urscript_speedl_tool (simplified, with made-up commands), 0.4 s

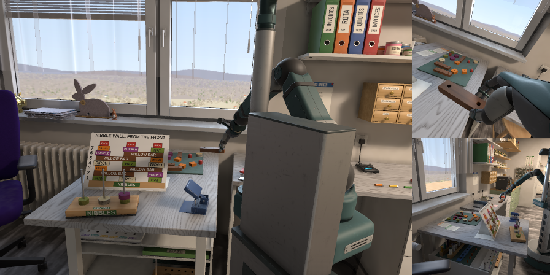R 89 359 1282, -39 92 6, 14 0 99, 25, tips 16 25 124, 24 66 125, 7 65 125. Base. Camera 1341, 1 23 97, 100 -4 0

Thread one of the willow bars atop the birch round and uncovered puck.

speedl(in_tool([0.002, -0.001, -0.001, 0.00, 0.00, 0.00]), a=5)
rq_move(229)
set_thumb([0.000, 0.000, 0.000])
set_index([0.000, 0.000, 0.000])
set_middle([0.000, 0.000, 0.000])
set_base([-0.065, 0.003, -0.214])
